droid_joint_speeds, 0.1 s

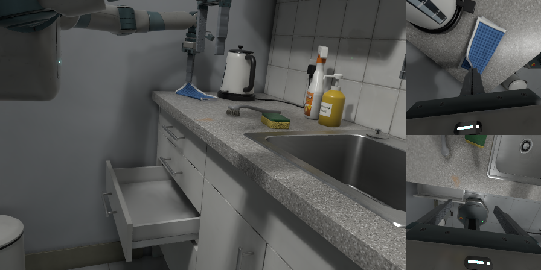R joints 107 8 -83 95 108 -97 90, 518 69 1141, 0 0 -100, 0 -100 0, 128. L joints 86 53 -74 46 78 -99 -45, 675 651 985, -3 2 -100, -60 -80 0, 2. Torso joints 707. Camera 137 -838 1168, 38 89 -27, 93 -37 9

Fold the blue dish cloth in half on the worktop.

[0.00, 0.00, 0.00, 0.01, 0.00, 0.00, 0.01, 0.00, -0.21, 0.07, 0.04, 0.12, -0.13, 0.37, 0.42, 1.00, 0.000]
